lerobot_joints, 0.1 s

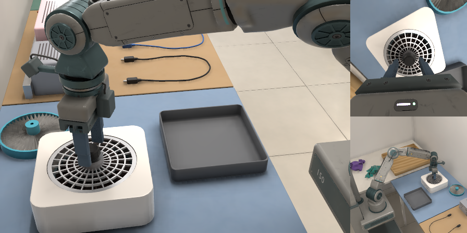R joints -29 44 -54 81 36 72 172, 638 -27 907, 1 0 -100, -33 -94 0, 56. Torso joints 396. Camera 582 591 1392, -12 -81 -57, -99 15 0
{"j1.pos": -29.3, "j2.pos": 44.0, "j3.pos": -53.8, "j4.pos": 81.1, "j5.pos": 36.3, "j6.pos": 72.3, "j7.pos": 171.7, "grip.pos": 51, "t1.pos": 395.7}

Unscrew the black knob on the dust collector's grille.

{"j1.pos": -29.3, "j2.pos": 44.3, "j3.pos": -53.7, "j4.pos": 81.6, "j5.pos": 36.5, "j6.pos": 71.6, "j7.pos": 172.0, "grip.pos": 51, "t1.pos": 395.7}
